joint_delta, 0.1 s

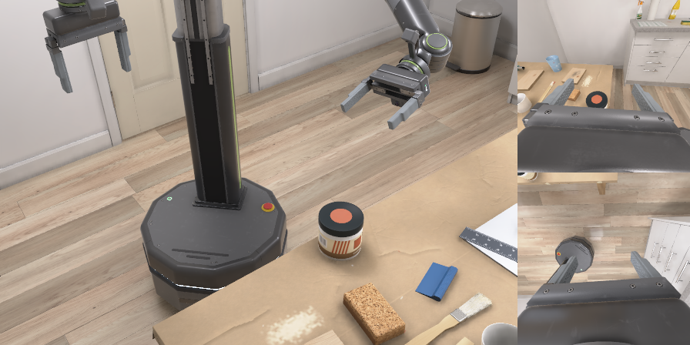R joints 67 -15 46 2 -109 159, 637 44 416, 0 0 -100, 75 -66 0, 100. L joints -4 49 59 139 -60 65, 469 512 265, 76 -58 -28, -63 -77 -12, 110. Torso joints 932. Camera 1444 498 860, -78 -17 -61, -18 98 -5

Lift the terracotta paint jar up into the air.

R498503504503502568500 L505488492530537534500
